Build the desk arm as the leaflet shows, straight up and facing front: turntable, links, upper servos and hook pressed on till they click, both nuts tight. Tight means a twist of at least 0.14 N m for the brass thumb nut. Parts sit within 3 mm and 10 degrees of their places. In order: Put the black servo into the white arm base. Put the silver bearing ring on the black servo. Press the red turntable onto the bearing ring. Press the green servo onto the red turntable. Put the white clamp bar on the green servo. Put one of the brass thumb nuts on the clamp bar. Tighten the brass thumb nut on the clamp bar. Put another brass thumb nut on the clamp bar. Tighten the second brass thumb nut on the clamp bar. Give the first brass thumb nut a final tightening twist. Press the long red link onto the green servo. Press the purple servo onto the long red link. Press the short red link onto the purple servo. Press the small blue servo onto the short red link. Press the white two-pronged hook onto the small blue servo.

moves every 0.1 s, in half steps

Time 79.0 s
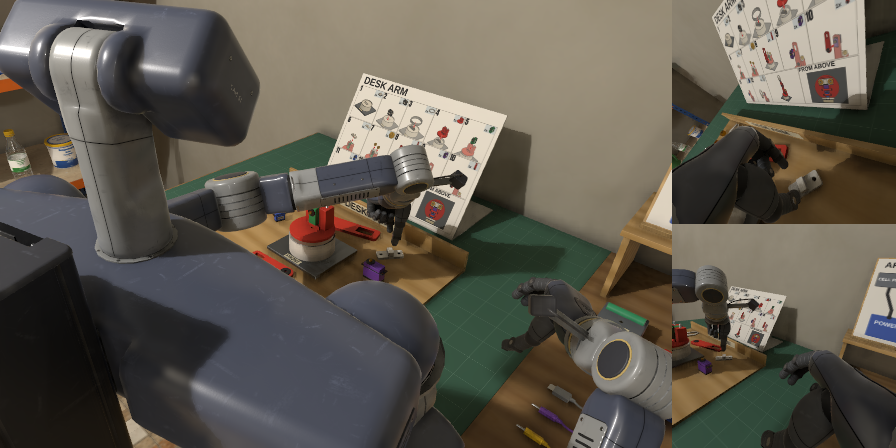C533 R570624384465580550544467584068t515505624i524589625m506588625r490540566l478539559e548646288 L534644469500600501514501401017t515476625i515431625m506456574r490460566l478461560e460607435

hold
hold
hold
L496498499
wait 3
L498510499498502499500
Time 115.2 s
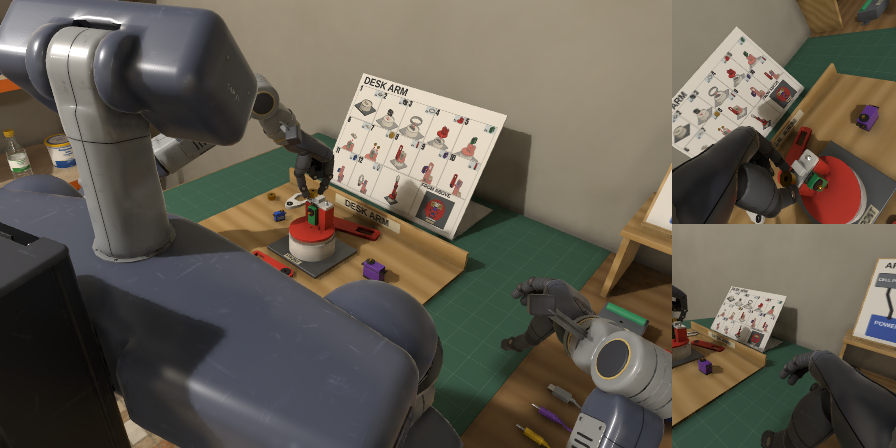C533 R569624385465580550544467584068t515505624i524589625m506588625r490540566l478539559e548646288 L492625479496600500407497463008t516470625i515437626m507456574r490460566l478461560e404608449

L500498500498562496500t499503499i500497499
L498498499500514497500t499503499i500496499e500500500
L498500499500460500500i500497500
L498500499502418501500t500499500i500500501
L498498496503402500500t500495500i500503500e502472504
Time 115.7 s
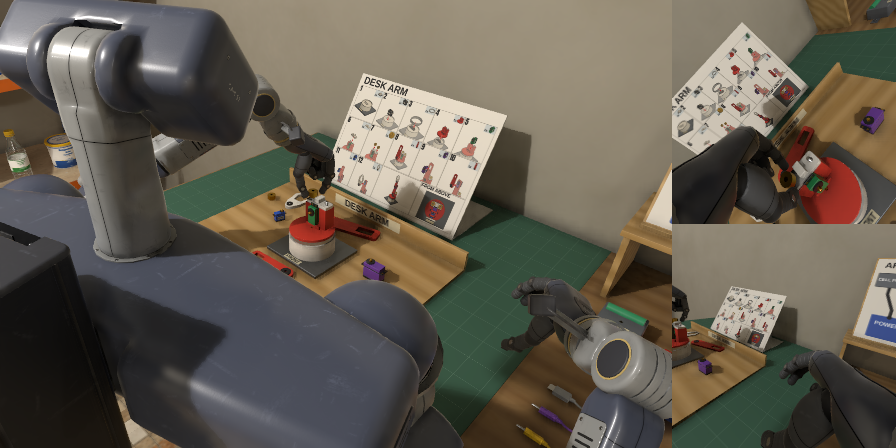C533 R569624384465580550544467584068t515505624i524589625m506588625r490540566l478539559e548646288 L492625479497600500419497442013t515472624i515433625m507456574r490460566l478461560e404608449

L498498499504398498500t500499500i500501500
L500498500504396498500t500499500i500502500
L501498498503400500500t501495499i501506499m500501499r500500499l500500499e564466507
L500498497500466500500t500500501i500501500m500501500r501500500l501500500
L498498499499552502500t500495499i500505499m500500499r500500499l501500499
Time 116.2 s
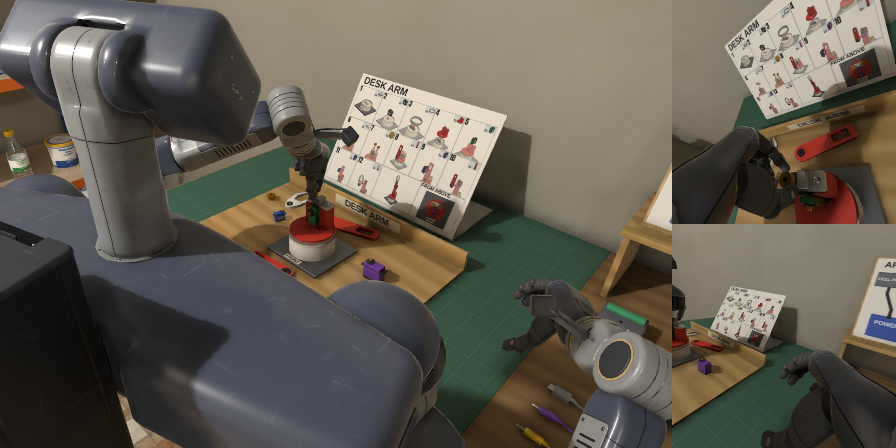C533 R570624384465579550544467584068t515505624i524589625m506588625r490540566l478539559e548646288 L493625479497600500465499406008t515469624i516437625m507457574r491460566l479461559e412601451

L493500499497594500500t501489497i501510497m500500497r500500497l500500497
L493498499497604500500t501484495i502515495l500500497e452532491
L497498500497604500500t500486495i502513495m500500497r500500497
L500498500497604500500t500488496i502513496m500500498r500500498l501500498
L500498500497574497500t500495499i501505499m500500499r500500499l500500499
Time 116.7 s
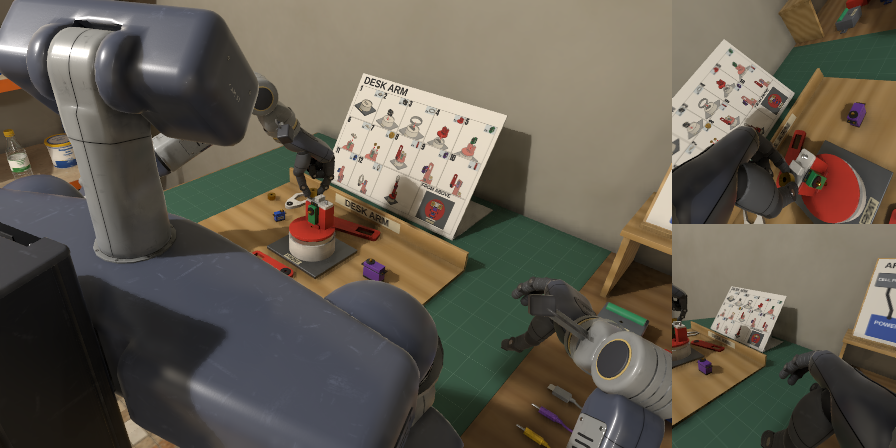C533 R570624385465580550544467584068t515505624i524589625m506588625r490540566l478539559e548646288 L492625479497600501404497473004t518467624i516439625m507456570r490460562l479461556e404608449

L498498499498532496500t499500500i500499500m500500501r500500501l500500501
L498500499501478498500t498501500i500498500e490494499
L498500499502428501500t498498500i500500499
L498500499503404500500t499500499i500499500
L498498499503398497500t499499499
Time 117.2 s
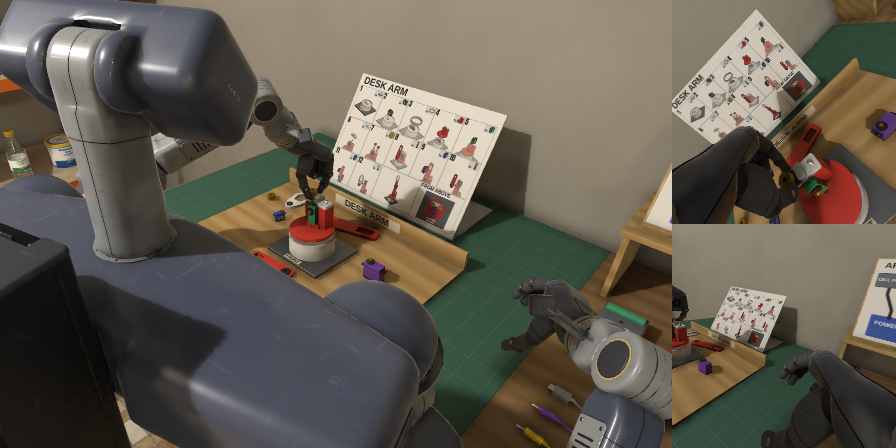C533 R570624384465580550544467584068t515505624i524589625m506588625r490540566l478539559e548646288 L492625479497600501427498431007t516469624i516437624m507456571r490460563l479461557e403606449

L498498499501396498500t499495499i500502500m499500503r500500503l500500502e538464508
L500498500503396500500t500489498i501509498m499500500r500499500l501500500
L498498499503444500500t501483495i502515495m500500497r500500497l501499498
L500498497500528500500t502485495m500500497r500500497
L496498499497584500500t503488496i502511496m500500497r500500497l500500498e447520494
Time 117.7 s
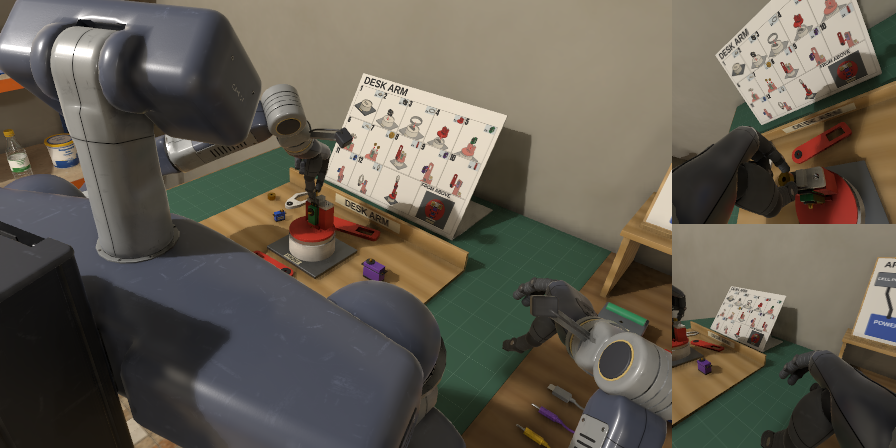C533 R570624384465579550544467584068t515505624i524589625m506588625r490540566l478539559e548646288 L493625479497600500454499411004t516466624i516439624m506456569r491460561l479460555e410601451

L494498500497602500500t501491498i501509498m500500497r500500497l500500498
L497498500497604500500t500488497i501511497m500500497l500500498
L498498499496604499500t500486496i502513496m500500497r500499497l500499498
L498498499497588497500t500492497i502508497m500500499r500500499l500500499
L500500500500548497500t500499499i501501499m500500501r500500501l500500501e507502501
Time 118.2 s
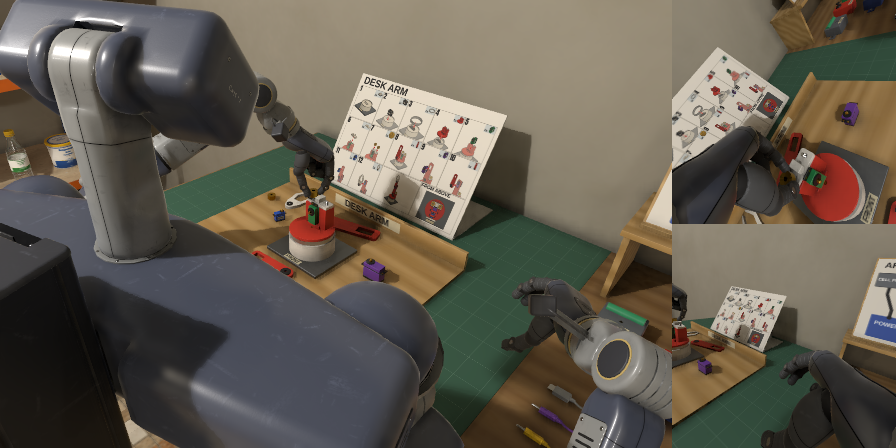C533 R570624385465580550544467584068t515505624i524589625m506588625r490540566l478539559e549646288 L492625479497600501403497478004t519467624i516439624m506456566r491459558l479460553e404608449

L498500499500498497500t499501500i500498500m500500502
L498500499501446498500t498502500i500497501
L498500499503412500500t498501500e497494500
L498498499503398500500e523496504
L501498498501394498500t497498500i499501500m500500507r499500506l500501505
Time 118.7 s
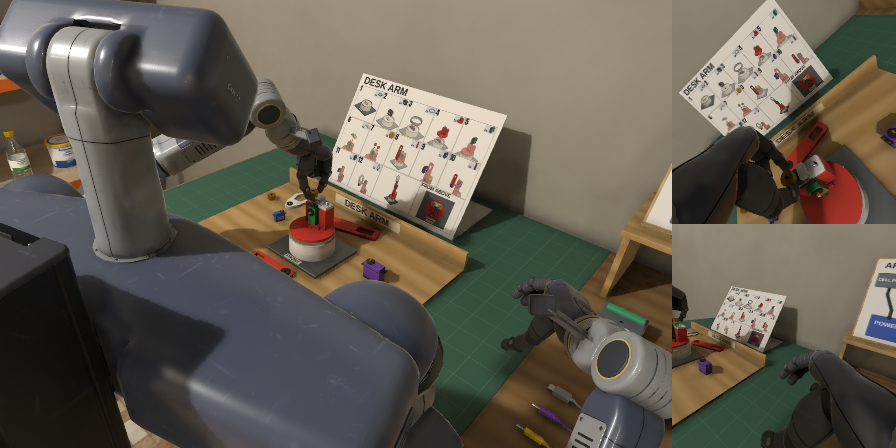C533 R569624384465580550544467584068t515505624i524589625m506588625r490540566l478539559e548646288 L492625479497600500437498423008t517469624i516436625m506456568r491460560l479460554e404606450

L501500498501394498500t498492498i500507498m500500505r499500505l500501504
L500498497503420500500t500485496i502513496m500500501r500499501l500500501
L500498497502500501500t502484495i502515495m500500497r500500497l501499497e504494501
L498498499499572502500t502485495m500500497r500500497e451516495
L494498500497600500500m500500497r500500497l501499498
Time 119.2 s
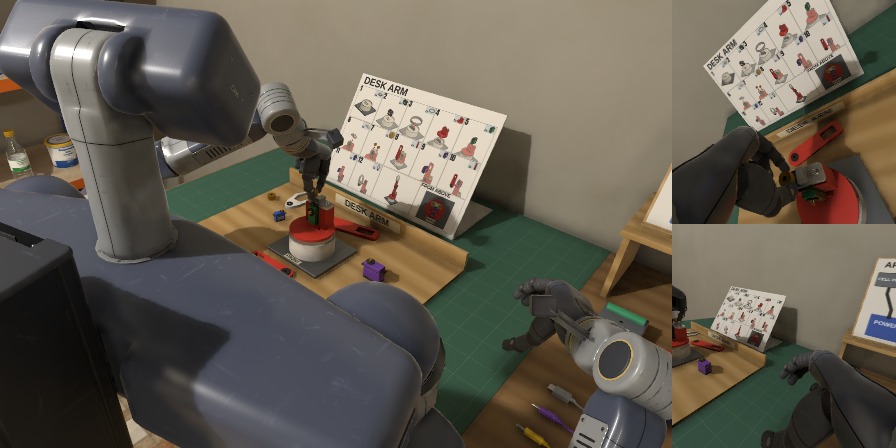C533 R570624384465580550544467584068t515505624i524589625m506588625r490540566l478539559e549646288 L493625479497600500443498418004t516466624i515438625m507456569r490460561l479460555e408605450

L496498499497606500500t501487496i502512496m500500497r500500497l500500498
L498498499497606500500t500488496m500500497l500500498
L500498500497596497500t500489497i502511497m500500497r500499497l500500498e504514498
L500498500498558496500i502510497m500500497l500499498
L498498499500520497500t499490497m500500497
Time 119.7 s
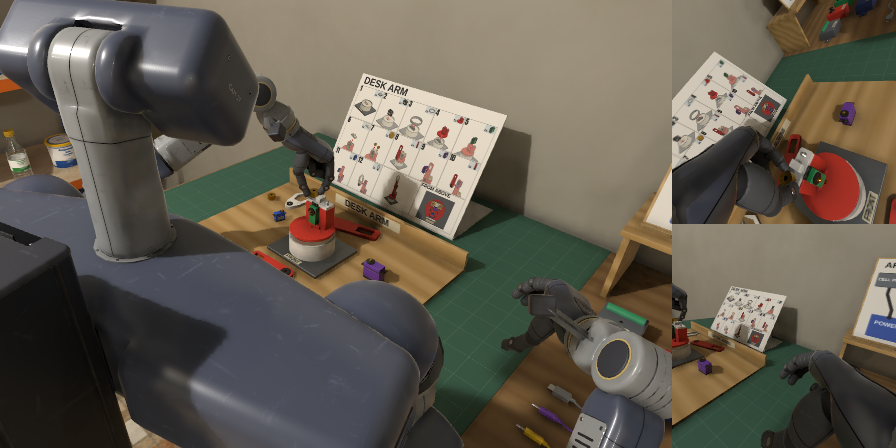C533 R570624385465580550544467584068t515505624i524589625m506588625r490540566l478539559e548646288 L492625479498600501402498479005t518467624i516438625m507456565r490459557l478459552e405610449

Li501508498m500499498r500499499l500499499
Lt497491497
Lt498494498i501505498
Lt499498500i500502500
L497500500500490500500t500501500i500499500m500501501r500501500
L497500500500454500500t500502500i500498500
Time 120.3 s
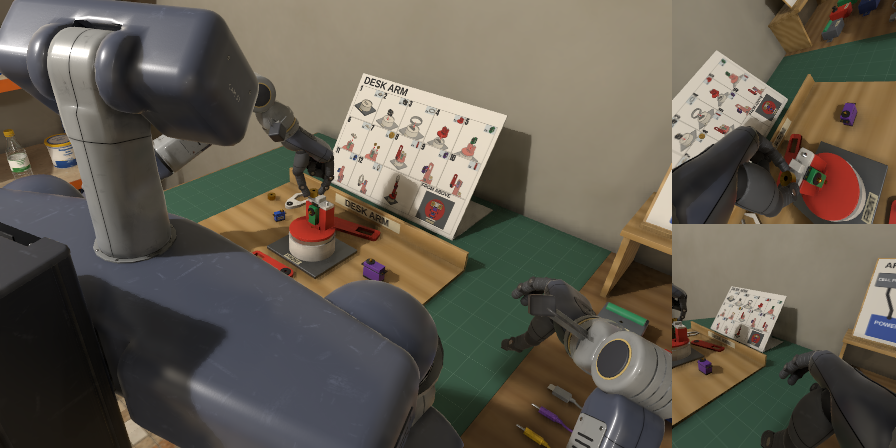C533 R570624385465580550544467584068t515505624i524589625m506588625r490540566l478539559e548646288 L492625479498600500404498472007t517469624i515437625m507456563r490458556l478458551e405610449

L498502499502418501500t500499500i501500500e489484501
L500500497503402500500t501500500i500499500
L500498497503396500500t498500500i500501501m499500511r500501510l501503508
L501498498503396500500t498495498i500503499m499500510r500501509
L500498500503406500500t499488497i501510497m500500505r499500504l500501504e560470506
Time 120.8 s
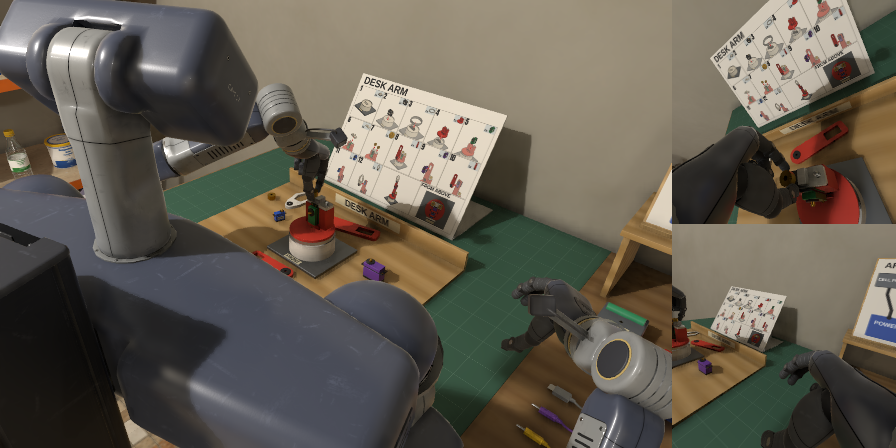C533 R570624384465580550544467584068t515505624i524589625m506588625r490540566l478539559e548646288 L493626479498600500466499406007t516468624i516437625m506457573r490460565l479461558e410604450

L498498499503474500500t501484495i502514495m500500497r500500497l500499498
L498498499500556500500t502485495m500500497r500500497
L494498500497596500500t503487496i502512496m500500497r500500497l501499498e443524493
L494498500497604500500t502487496i502512496m500500497r500500497l501499498
L498498499497606500500t500487496m500500497l500499498
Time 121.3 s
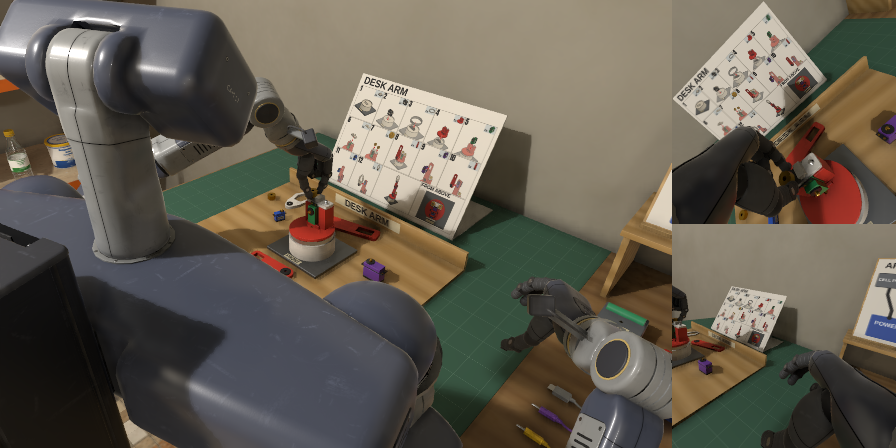C533 R569624384465580550544467584068t515505624i524589625m506588625r490540566l478539559e548646288 L492626479497600500419498442004t517466624i516438625m506457568r490460560l479459554e404607449

L500498500497604500500t499488496i501511496r500500498
L500498500497570497500t499495499i500505499m500500501r500499500
Lt500501500i500499500m500500502r500500502l500500501
L497498497501472498500t499502500i501498500e490494499
L497500497503426500500t499499500i501501500
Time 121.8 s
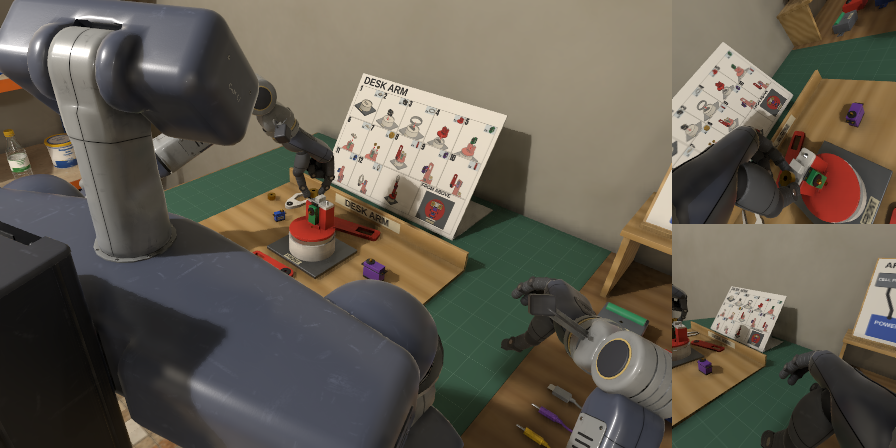C533 R570624385465580550544467584068t515505624i524589625m506588625r490540566l478539559e548646288 L492625479497600500408498461007t518469624i516436625m506457569r490460561l478459554e404609449

L500498497503404500500t499499500i501500500
L498498499501398498500t497501500i498497501m500500503r500500502l501501503e520470507
L500498500501396498500t498494498i499504499m500500505r500500504l501502504
L501498498503396500500t500487496i501510497m500500501r500499501l500501501
L501498498503450500500t502482495i503516495m500500497r500499498l500500498e536480504
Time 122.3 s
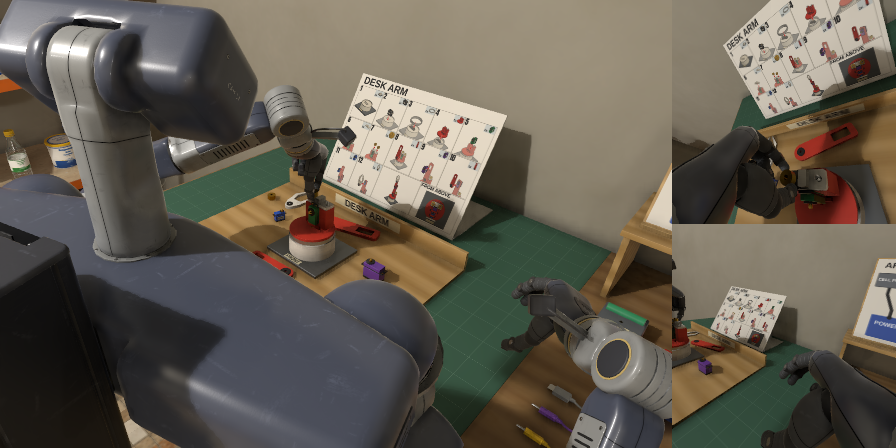C533 R570624385465580550544467584068t515505624i524589625m506588625r490540566l478539559e548646288 L493625479498600500475500403006t514467624i516436625m506457571r490459563l479461557e412602451

L498498499500536500500t503484495m500500497
L496500499496590502500t503487496i501512496m500500497r499500497l501499498
L496500499497604500500t501489497i500510497m500500497r499500497l501499498e457530492
L498498499498604499500t500490497i501509497m500500497l500499498
L498498499498604499500t499488497i502511497m500500497r500499497l500500498
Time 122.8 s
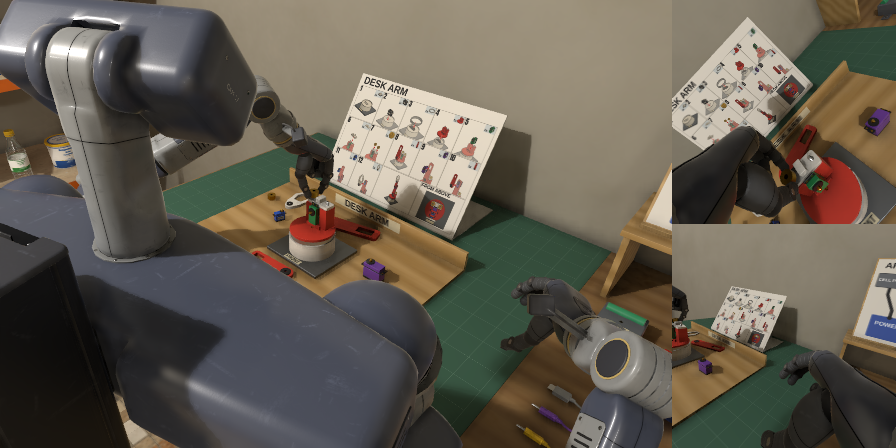C533 R569624385465580550544467584068t515505624i524589625m506588625r490540566l478539559e548646288 L492625479497600500411498454005t517467624i515437625m507457566r490459559l479459553e403607449

L500498500498580499500t500494498i501506498m500500499r500500499l500500499
L498498499498540499500t500500499i499500500m500500502r500500501l500500501
L500500497500488500500t500501500i500498500m500500502e493496499
L500500497503436500500t500501500i500498500
L497498497503408500500t500499500i501500500
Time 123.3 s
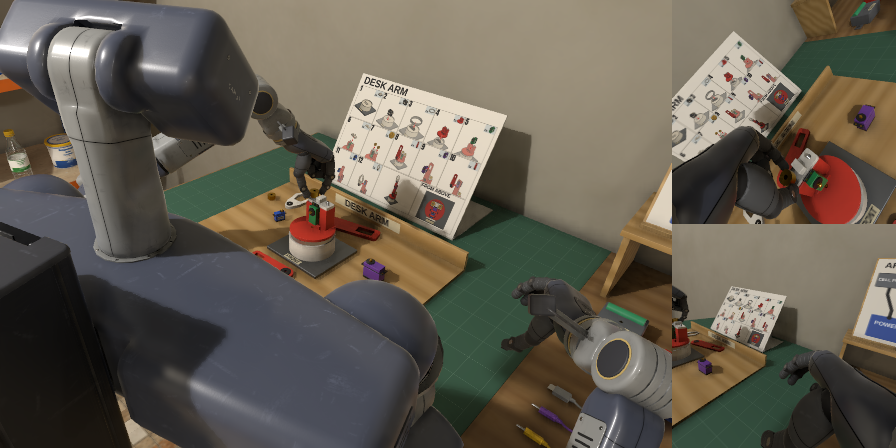C533 R569624384465580550544467584068t515505624i524589625m506588625r490540566l478539559e548646288 L492626479498600500413498450009t517469624i515435625m507457567r490459559l478459554e403608449

L498498499503398500500i500501500
L500498500503396500500t499501500i500503500m500500507r500501507l501502506e535462508
L500498500503396500500t498501500i499501500
L498498499503428500500t499494499i500503499m500499505r500500504l501501504
L498498499502510501500t501487496i501509497m500499498r500499498l500499498
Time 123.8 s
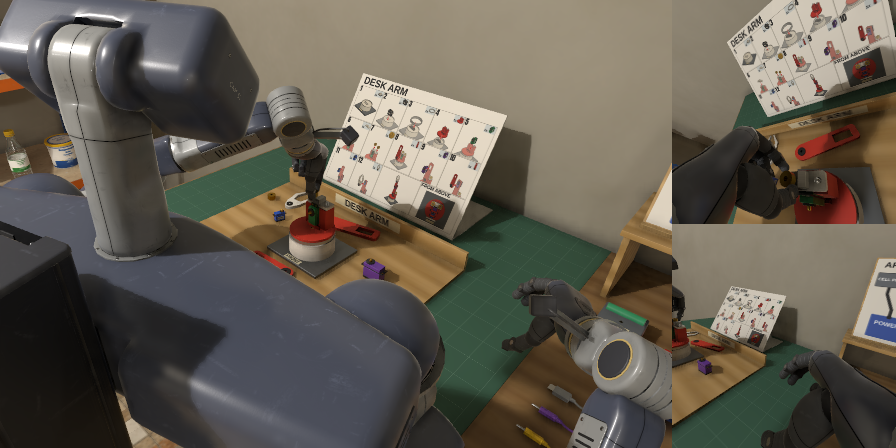C533 R570624384465579550544467583068t515505624i524589625m506588625r490540566l478539559e548646288 L493625479498600500472500404007t515468624i515437625m507457573r490460565l479461559e412601451

L497500500499578502500t502485495i502512496m500500497r500500497l501500497e454518495
L494500500497600500500t502486495i502512496m500500497r500500497l501500497
L494498500498604499500i502513496m500500497r500500497l501499498
L497498500498604499500t499487496m500500497l500500498
L500498500498592499500t499491497i501509497e506510500
